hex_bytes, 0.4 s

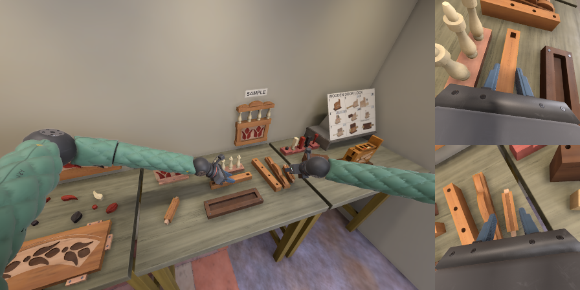R 403 612 611, -4 74 67, 100 0 5, 49. L 71 646 584, 73 64 24, 32 0 -95, 33. Camera 679, 0 59 81, 100 0 0

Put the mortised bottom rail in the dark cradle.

7D180584F7F67F18138EB8AF9936CE7E980F80CC97
